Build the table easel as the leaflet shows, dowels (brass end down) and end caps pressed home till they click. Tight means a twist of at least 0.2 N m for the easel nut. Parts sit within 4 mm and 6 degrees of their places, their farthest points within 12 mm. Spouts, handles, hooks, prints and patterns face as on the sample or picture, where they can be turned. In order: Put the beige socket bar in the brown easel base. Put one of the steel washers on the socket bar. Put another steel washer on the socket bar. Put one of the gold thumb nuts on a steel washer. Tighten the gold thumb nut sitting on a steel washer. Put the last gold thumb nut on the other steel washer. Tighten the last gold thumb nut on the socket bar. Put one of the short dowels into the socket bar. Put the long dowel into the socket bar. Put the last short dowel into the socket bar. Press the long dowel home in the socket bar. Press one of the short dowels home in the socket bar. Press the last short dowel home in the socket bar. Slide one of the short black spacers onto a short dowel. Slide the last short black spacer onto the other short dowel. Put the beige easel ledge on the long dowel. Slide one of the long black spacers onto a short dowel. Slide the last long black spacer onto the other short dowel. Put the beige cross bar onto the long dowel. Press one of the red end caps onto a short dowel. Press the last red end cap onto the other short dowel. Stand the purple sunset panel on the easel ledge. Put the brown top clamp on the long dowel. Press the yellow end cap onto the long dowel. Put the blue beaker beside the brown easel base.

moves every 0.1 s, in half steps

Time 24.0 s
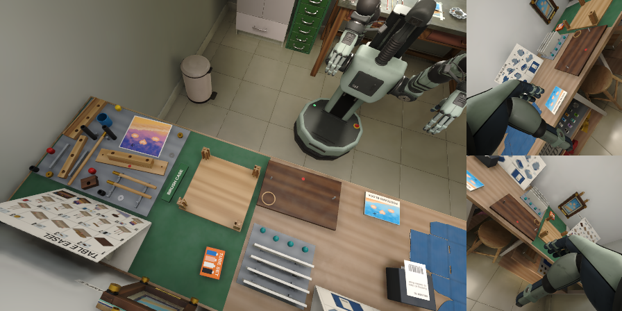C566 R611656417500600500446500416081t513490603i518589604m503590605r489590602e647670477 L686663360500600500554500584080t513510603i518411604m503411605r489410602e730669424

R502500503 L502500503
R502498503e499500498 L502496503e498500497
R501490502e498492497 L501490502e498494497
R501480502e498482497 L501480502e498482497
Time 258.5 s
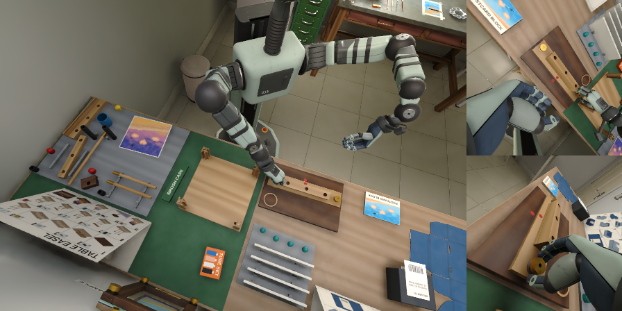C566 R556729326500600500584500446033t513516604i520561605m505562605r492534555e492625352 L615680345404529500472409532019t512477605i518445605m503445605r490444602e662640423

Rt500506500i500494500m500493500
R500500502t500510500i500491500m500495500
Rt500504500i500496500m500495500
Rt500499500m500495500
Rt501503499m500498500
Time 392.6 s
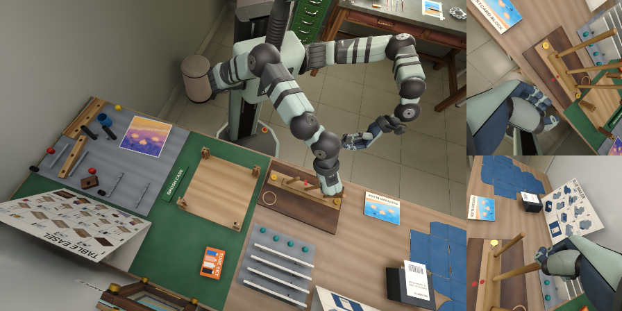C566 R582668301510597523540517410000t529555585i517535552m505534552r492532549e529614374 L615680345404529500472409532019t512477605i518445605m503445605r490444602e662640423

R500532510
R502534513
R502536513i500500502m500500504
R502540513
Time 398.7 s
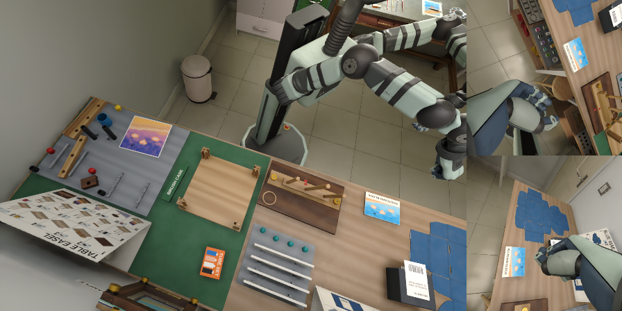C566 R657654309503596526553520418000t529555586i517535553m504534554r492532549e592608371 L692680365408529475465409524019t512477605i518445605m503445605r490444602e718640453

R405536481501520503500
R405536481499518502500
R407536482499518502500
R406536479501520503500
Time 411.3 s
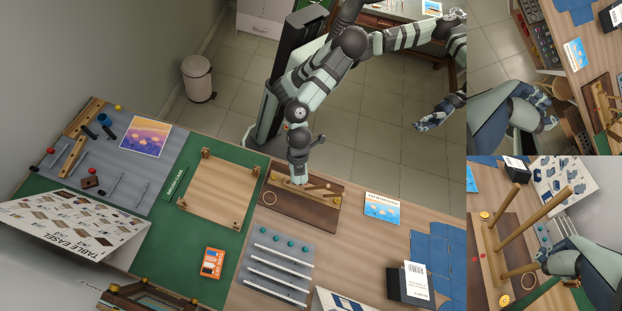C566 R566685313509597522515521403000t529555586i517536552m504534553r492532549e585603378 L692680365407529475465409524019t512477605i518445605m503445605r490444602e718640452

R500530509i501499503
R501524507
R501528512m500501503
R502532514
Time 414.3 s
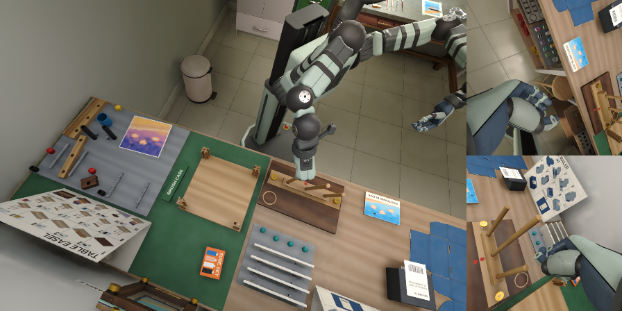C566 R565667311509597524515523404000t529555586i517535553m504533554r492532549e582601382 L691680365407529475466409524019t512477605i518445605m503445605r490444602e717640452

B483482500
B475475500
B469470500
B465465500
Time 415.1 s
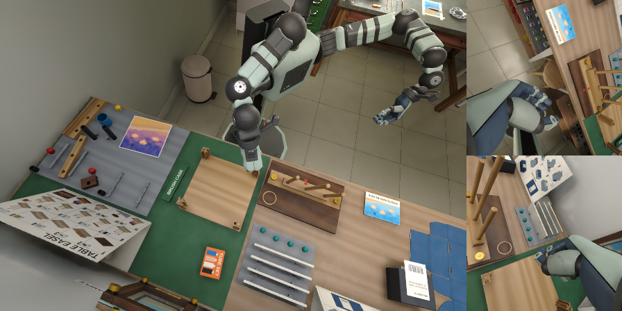C566 R523667318509597524515523404000t529555586i517535553m504533554r492532549e544601389 L649680372408529475465409523019t512477605i518445605m504445605r490444602e679640460

B450450500
B450449500
B451451501
B452452500
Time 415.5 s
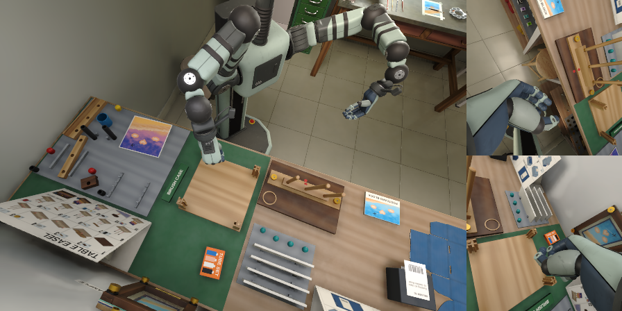C566 R493667324510597524515522404000t529555586i517535553m504533554r492532549e515601394 L619680378408529475465409524019t512477605i518445605m503445605r490444602e649640465

B455455500
B459458500
B464463501
B469468500
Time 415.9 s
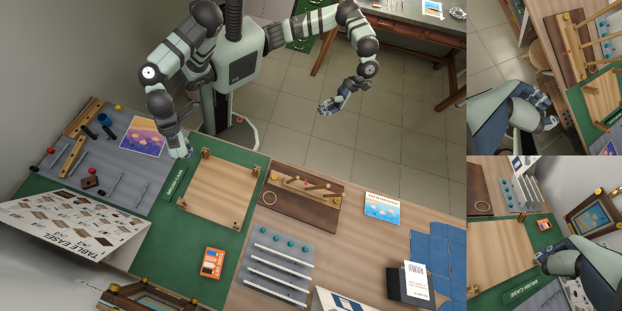C566 R469667328510597524515522404000t529555586i517535553m504533554r492532549e490601398 L595680382408529475465409524019t512477605i518445605m504445605r490444602e624640469

B474474500
B480480500
B487487500
B493493500
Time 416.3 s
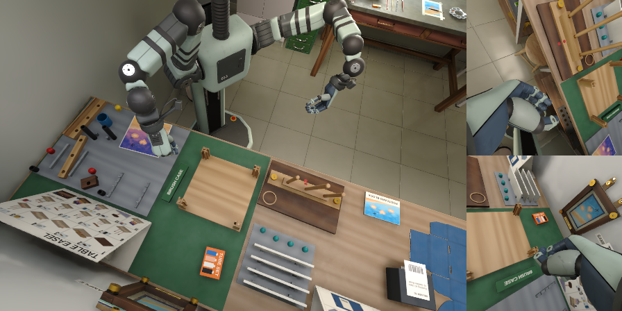C566 R458667330510597524515522404000t529555586i517535553m504533554r492532549e477601400 L585680384408529475465409523019t512477605i518445605m503445605r490444602e612640472

hold
hold
hold
hold
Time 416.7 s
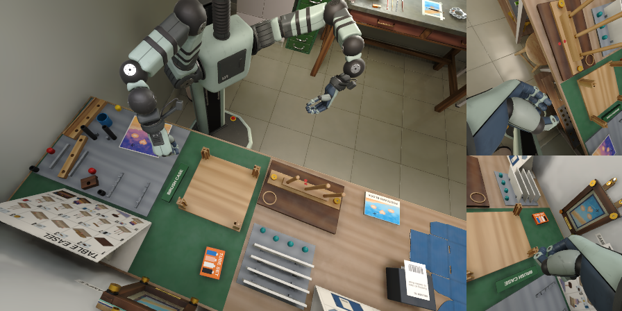C566 R459667330509597524515523404000t529555586i517535553m504533554r492532549e477601401 L586680384408529475465409523019t512477605i518445605m503445605r490444602e611640472

hold
hold
hold
hold
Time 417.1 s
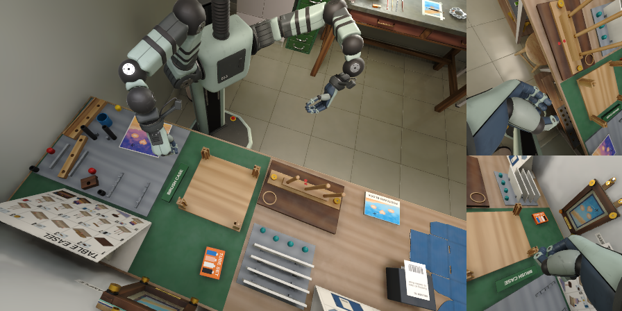C566 R459667330510597524515522404000t529555586i517535553m504533554r492532549e477601401 L585680384408529475465409524019t512477605i518445605m504445605r490444602e611640472

Ri500499501
Rt499493507i500495514m500499506
Rt498473518i501504538m500502524r500500501
Rt490453520i503532551m500523546r500501504
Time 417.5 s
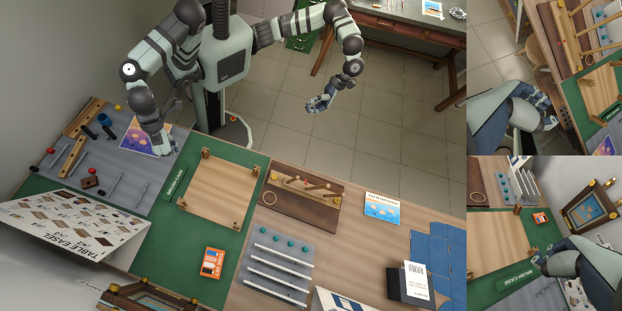C566 R459667330509597524515523404000t529541597i516531577m504532567r492532550e477601401 L585680384408529475465409524019t512477605i518445605m503445605r490444602e611640472

Rt490445512i505554539m501550545r500502505
Rt488457502i503551516m501550529r500502505
Rt490475497m501539508
Ri499512497m500518500
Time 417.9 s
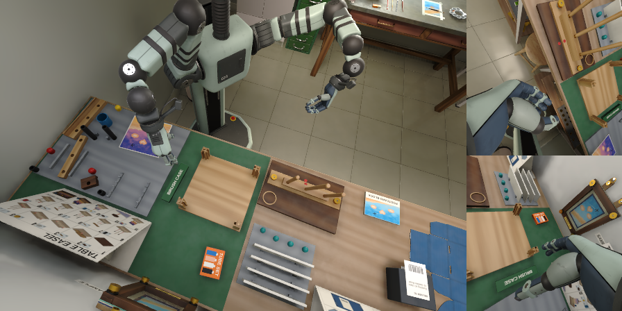C566 R459667330509597524515523404080t515492604i520586605m505584606r492534555e477601401 L585680384408529475465409524019t512477605i518445605m503445605r490444602e611640472

Rm500508499
hold
Rt500502501i501500500
R490504502498502499500t500508501i500497500m500496500
R478510501497504497500t500511501i500493500m500493500
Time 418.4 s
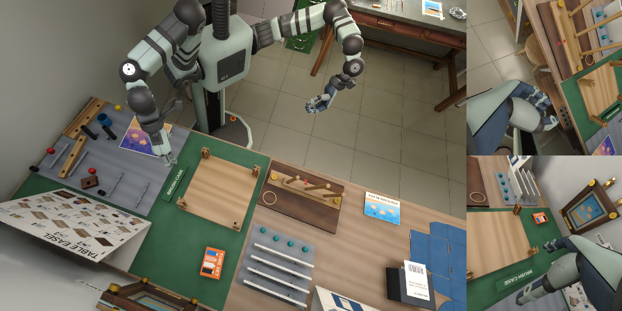C566 R458667330510597524514522404081t513492604i520586605m505589605r492534555e476601401 L585680384408529475465409524019t512477605i518445605m503445605r490444602e611640472

R456522495496510494500t500511501i500491500m500490500e493508468
R435536492494516493500t500508500i500492499m500489500e483508455
R420546492493520490500i500493499m500489500e472510445
R412548490492522490500t500502499i500492500m500488500e459512441
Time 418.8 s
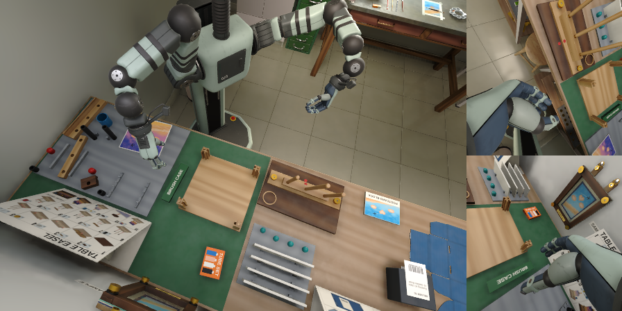C566 R447674328517597519506518402059t513504606i520575605m505576605r492534555e472602393 L585680384408529475465409524019t512477605i518445605m504445605r490444602e611639472

R409550491492522490500t500502498i500490500m500488500e443512447
R409548491490520489500t500506499i500490500m500490500e430510456
R411548492490520489500t500509500i500495500m500495500
R411550492492522490500t500506500i500499500m500499500e427524453
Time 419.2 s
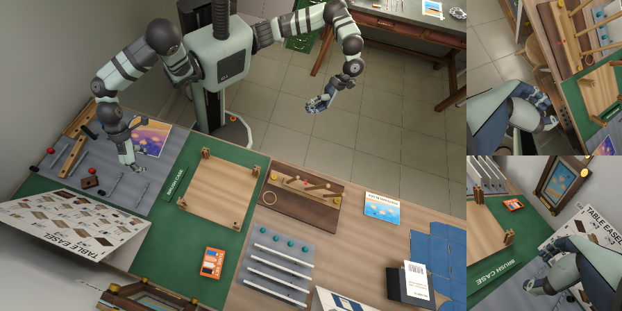C566 R431683326526596510494512401045t513507604i520565605m505564605r492534555e458605383 L585680384408529475465409523019t512477605i518445605m503445605r490444602e611640472

R411550492492522490500t500509500i500495500m500495499r500500499e430532452
R412550490491522491500t499500500i500498500m500499500r499500500e421534461
R412550490489522490500t500502500e417536470
R413548493490522489500t500506499i500498499m500499499e422546468
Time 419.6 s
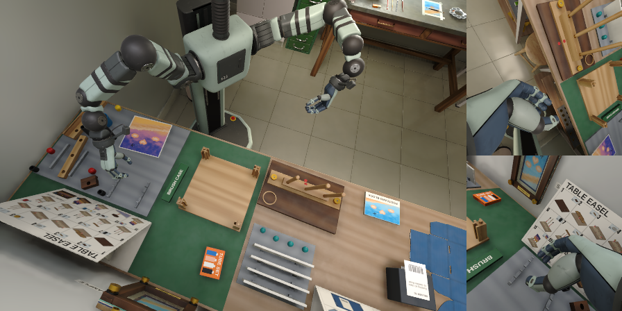C566 R412694323534594499479507403035t513514605i520562605m505562605r492534555e441612375 L585680384408529475465409523019t512477605i518445605m503445605r490444602e611640472

R412550495492522490500t500503500i500501500m500501500e420550474
R413550493492522490500i500501500e423556475
R414548491490522489500e425560481
R414550491490522489500t500499500e425564490
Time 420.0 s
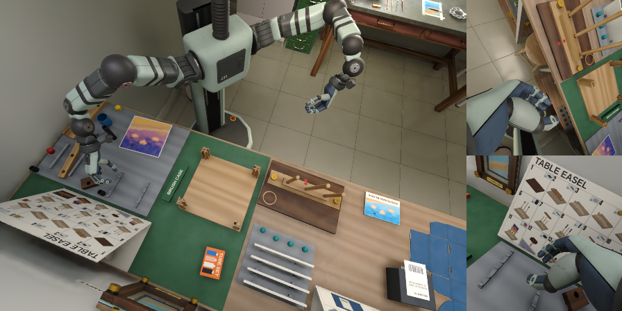C566 R391706320542590486462503408033t513517605i520562605m505563605r491534555e424624370 L585680384408529475465409523019t512477605i518445605m503445605r490444602e611640472

R416550492491522491500e431568492
R415550494491522491500e441574490
R419546494491520491500e442574497
R426542494491520491500e444570507
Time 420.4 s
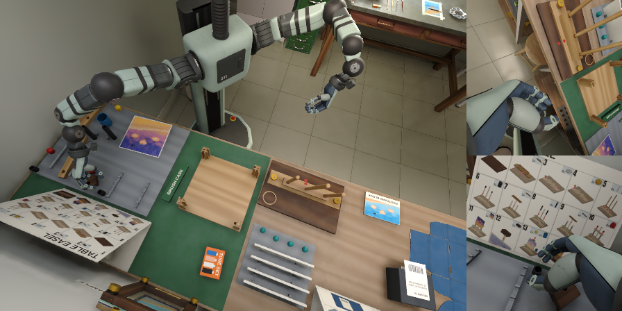C566 R374716317545585474448501414034t513516604i520563605m505563605r491534555e410639369 L585680384408529475465409523019t512477605i518445605m503445605r490444602e611639472

R440534496493516492500e460560506
R457522498495512496500e474544503
R478510499496506498500
R493502501
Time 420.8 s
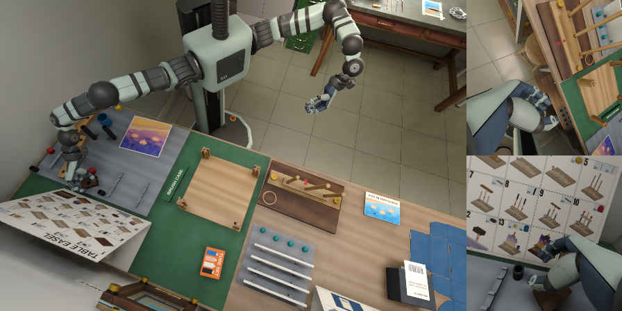C566 R364722316546582467441500419034t513516604i520563605m505563605r491534555e404649370 L585680384408529475465409523019t512477605i518445605m504445605r490444602e611640472

hold
hold
hold
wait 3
R503496503
